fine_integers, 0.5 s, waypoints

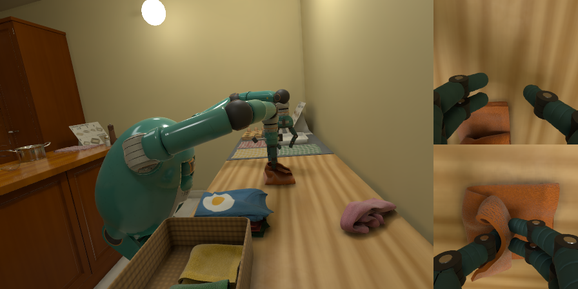R 497 114 853, 0 -3 -100, -8 100 -3, 0, tips 0 -7 146, 12 11 147, -12 9 147. L 557 278 900, -1 0 -100, 100 -1 -1, 36, tips 0 27 145, 12 -26 147, -12 -26 147. Base. Camera 512 -887 1156, -24 95 -18, 97 22 -12
49729,11391,85310,1180,-31357,397,8,0,-743,14569,1151,1060,14650,-1152,891,14654,55685,27815,89977,-22303,-22089,139,3584,0,2704,14540,1152,-2592,14651,-1152,-2588,14664,0,0,0

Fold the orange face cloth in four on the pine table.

49543,13510,82043,1180,-31406,709,0,0,989,13688,1152,-278,14089,-1151,-383,14110,55683,27785,89984,-22306,-22092,145,3557,0,2681,14536,1152,-2580,14657,-1151,-2655,14674,-5,7,2
